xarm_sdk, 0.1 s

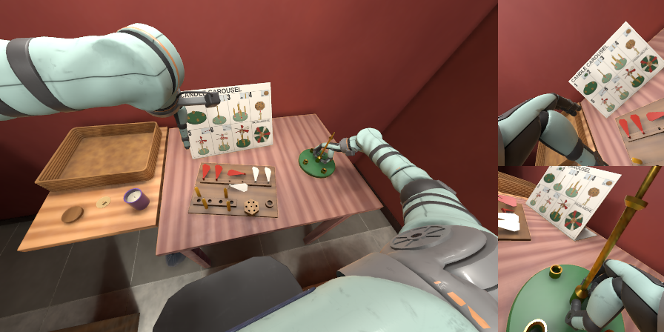R 464 -516 29, -11 39 -92, 97 25 -1, 8, tips 14 23 91, 15 51 92, 6 37 62. L 468 -2 335, 0 0 -100, -100 0 0, 81, tips 13 10 103, 18 -89 104, 3 -90 105. Camera 131 -30 606, 55 -24 -80, -35 -94 4
right.set_servo_cartesian([464.4, -515.6, 28.9, -179.3, -23.7, 104.0])
right.set_gripper_position(86)
right.move_thumb(14.0, 23.1, 90.5)
right.move_index(14.9, 51.1, 91.7)
right.move_middle(5.6, 36.6, 62.4)
left.set_servo_cartesian([467.9, -1.9, 334.7, 179.8, 0.1, -90.0])
left.set_gripper_position(850)
left.move_thumb(12.7, 10.3, 103.3)
left.move_index(17.8, -89.0, 104.3)
left.move_middle(3.4, -89.5, 105.2)

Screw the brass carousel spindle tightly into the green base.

right.set_servo_cartesian([463.5, -517.2, 28.0, -180.0, -24.0, 86.3])
right.set_gripper_position(0)
right.move_thumb(15.0, 35.1, 85.5)
right.move_index(16.9, 40.1, 84.7)
right.move_middle(5.6, 36.6, 59.7)
left.set_servo_cartesian([467.1, -2.2, 335.1, 179.9, 0.1, -90.0])
